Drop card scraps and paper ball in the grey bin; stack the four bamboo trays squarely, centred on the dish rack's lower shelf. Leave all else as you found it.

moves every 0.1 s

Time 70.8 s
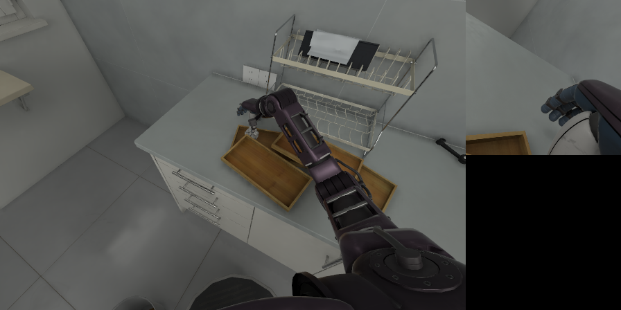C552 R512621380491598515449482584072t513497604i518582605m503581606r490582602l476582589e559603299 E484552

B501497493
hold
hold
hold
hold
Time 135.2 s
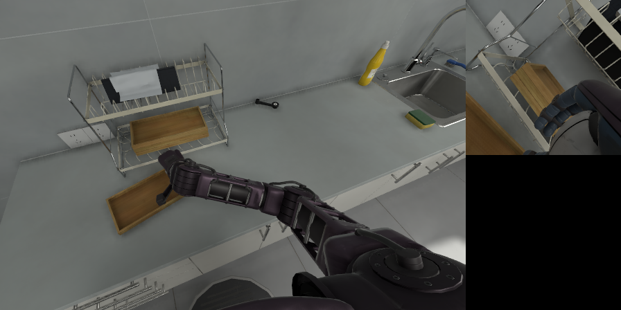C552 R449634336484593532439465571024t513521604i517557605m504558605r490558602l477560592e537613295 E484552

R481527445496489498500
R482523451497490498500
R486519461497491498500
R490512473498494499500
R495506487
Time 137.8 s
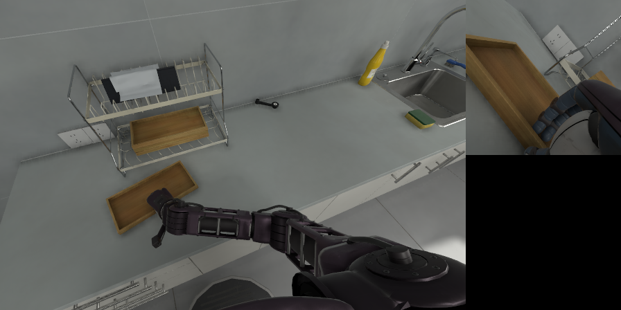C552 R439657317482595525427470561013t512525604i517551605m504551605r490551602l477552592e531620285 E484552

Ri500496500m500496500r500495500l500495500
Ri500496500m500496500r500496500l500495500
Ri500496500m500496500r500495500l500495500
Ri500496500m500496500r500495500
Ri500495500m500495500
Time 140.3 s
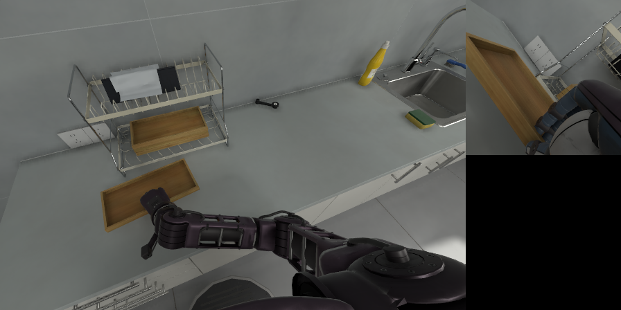C552 R441641310482593532433465565001t514530603i517545606m504543605r490540602l477541592e532621282 E484552

hold
R505494506501501500500e505497507
R511487514501503501500t499523489m501492495r501496498
R519480524502505501500
R524476529502506501500
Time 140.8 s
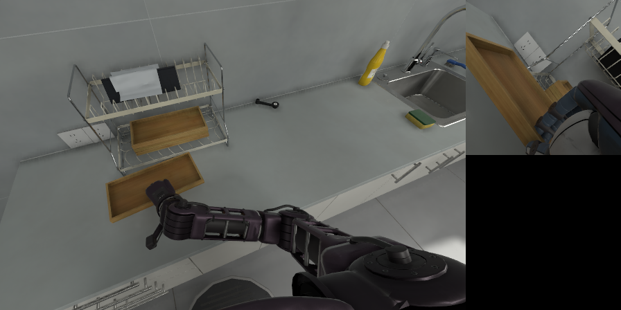C552 R447636317483592534436463567001t514530603i517545605m506543605r490540603l477541592e535620285 E484552

R528473534503506500500
R526472536503507501500
R520476541503506501500e512484521
R511481544502505500500
R501489547501503500500
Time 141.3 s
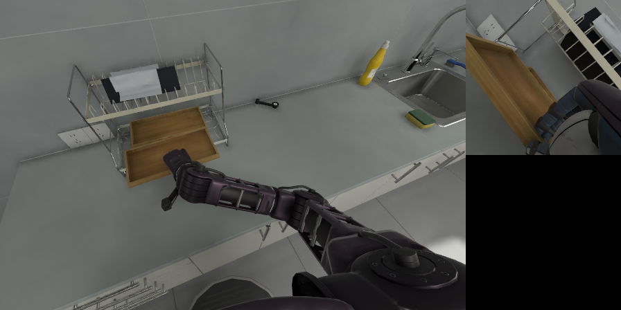C552 R456625336486591538442461572001t514530603i517545605m506543605r490540602l477541592e542613294 E484552

R491495545501502500500
R485499545
R482501544
R481502544t498523489m498491494
R481502543e476481516
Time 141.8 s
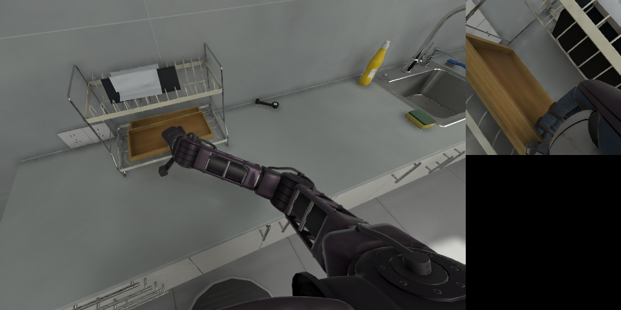C552 R450625359486591538443461572002t513530603i517545605m506543604r490540602l477541592e534606301 E484552

R481501543
R483501541
R485501534
R488501526
R493500513
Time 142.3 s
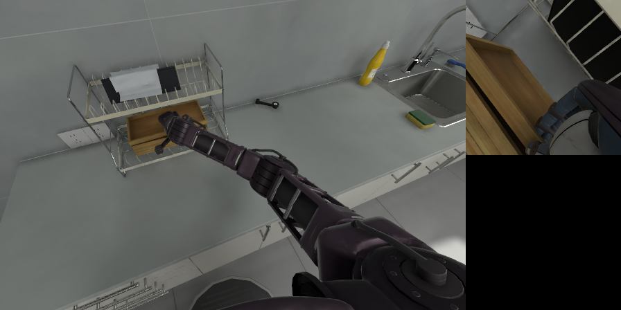C552 R443626376486591538443461572002t513530603i517545605m505543604r490540602l477541592e522597307 E484552

R497499504
hold
hold
Rt499523490m499490494r501495497
hold
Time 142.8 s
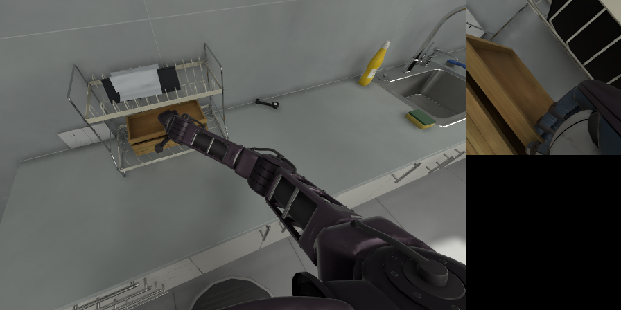C552 R443627377486591539443460572001t513530603i517545605m503542604r490540602l477541592e521597308 E484552

hold
R499499498m502493496
hold
hold
hold
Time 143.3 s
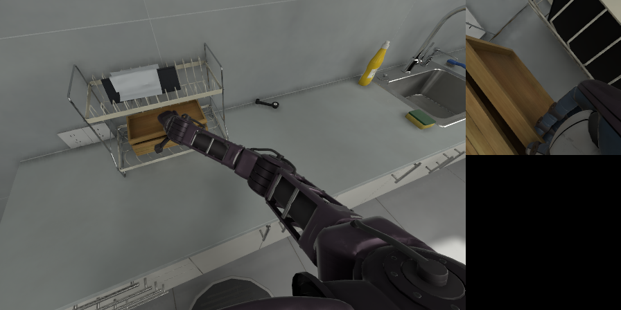C552 R443627376486591539443460572002t513529603i517545605m503542604r490540602l477541592e520597308 E484552

R499502499500501501500
R499505499499501502500t498523490m501492495r500496498
R499507499499502502500
R499506499
R499506499
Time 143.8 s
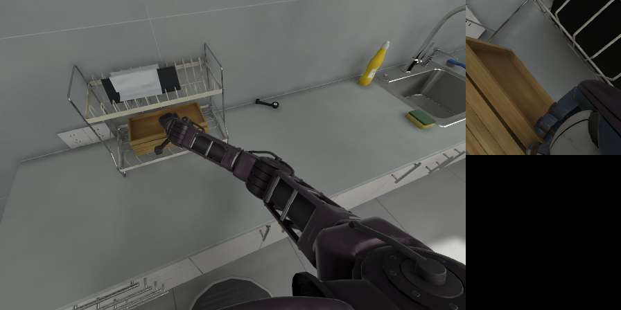C552 R443630376485591538446460574002t512529603i517545605m502542604r489540602l477541592e519598307 E484552

R499505499
R500503499r502495497
R500501499500500500500
hold
hold
Rt499518494i500486494m502493496r500497498
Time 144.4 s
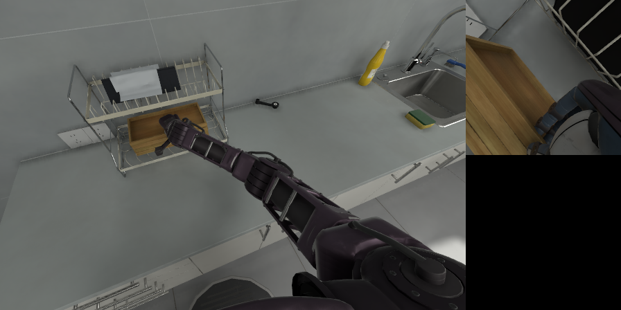C552 R442631377485591537446461574001t512529603i517545605m502542604r490540602l477541592e519598306 E484552

R500500499t499506498i500495498m501498499r500499499
Rt500499500i499501500m500501500r500501500l500501500
R499499498t499497500i497503500m499503500r500503500l500503500
Rt499495500i499505500m499505500r500506501l500505500
Rt499483500i500519499m498522501r499525500l499522500
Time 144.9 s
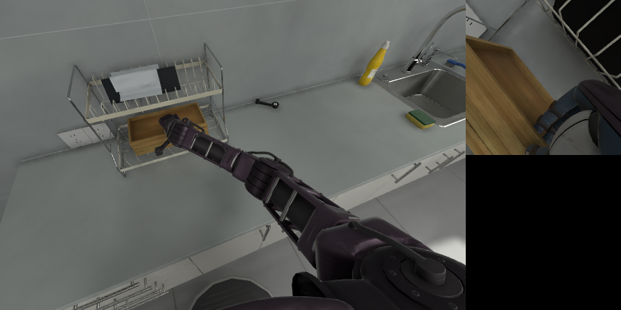C552 R442630377485591537446461574008t513526603i517548606m502545604r490543602l477543592e519598306 E484552

R500498499t500472500i499526499m500529500r500531500l500526501
R500496498t500480501i500520500m501523500l501524500
R502488494i500513500l501517498
R504482487t500499500m502505500r500505499
R510483473m501503500r500503500
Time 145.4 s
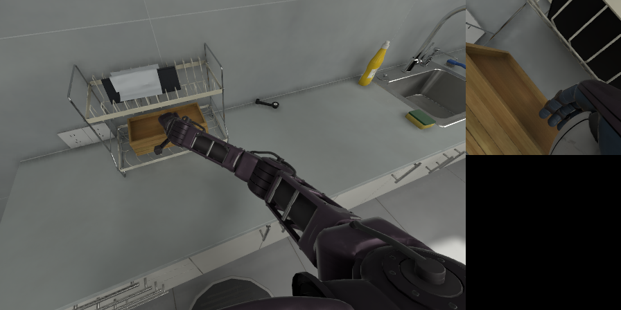C552 R443627375485591538446460574059t512503605i517575606m503574605r490574602l477575591e521598307 E484552

R515490460l500502499e529516493
R519496452e532520489
R520497449l500501500e530519486
R523497449e530518484
R527495451
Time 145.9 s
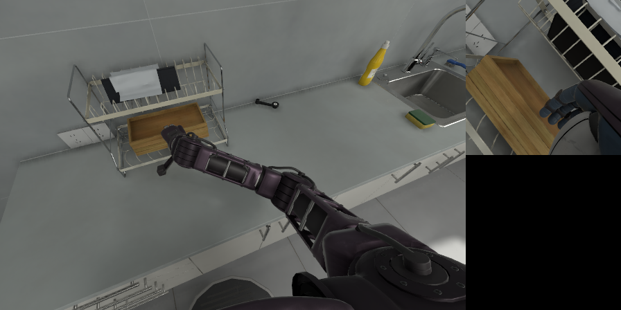C552 R452623353484591538446460574060t512503604i517575606m503575605r490576602l476578591e535607301 E484552

R532494454
R535492458
R536492461
R536492464e534503488
R529494470
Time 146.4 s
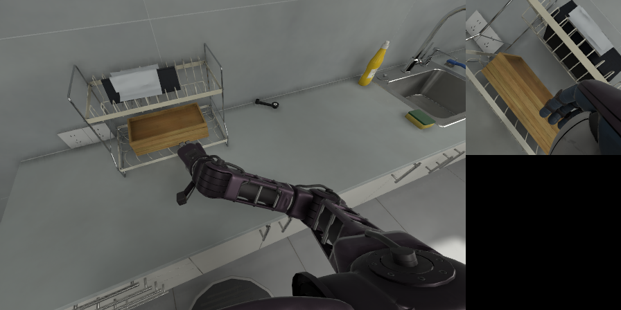C552 R468620333484591538446460574060t512503604i517575606m503576605r490576602l477577591e552612293 E484552

R522495477
R512497487
R504499495
hold
hold
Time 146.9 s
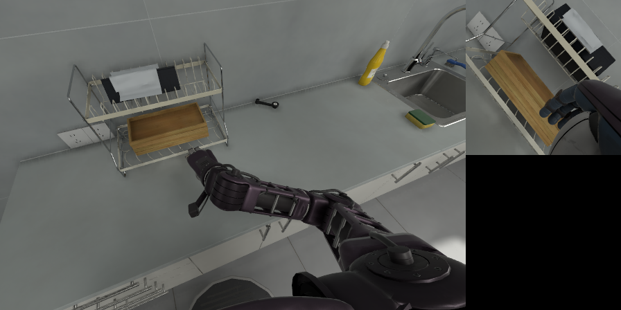C552 R474618327485591538446460574060t512503604i517575606m503576605r490576602l477577591e558612291 E484552

hold
hold
hold
R499500500
hold
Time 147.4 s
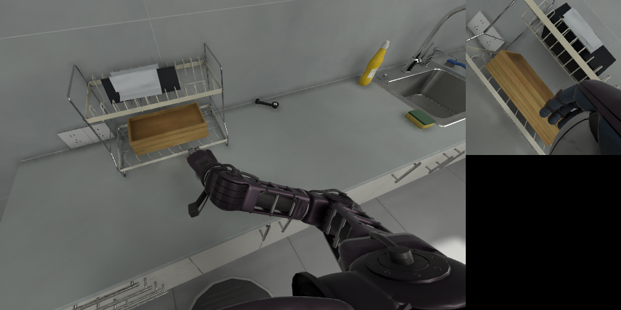C552 R474618327485591538446460574060t512503604i517575606m503576605r490576602l477577591e558612291 E484552

hold
hold
hold
hold
hold
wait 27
done
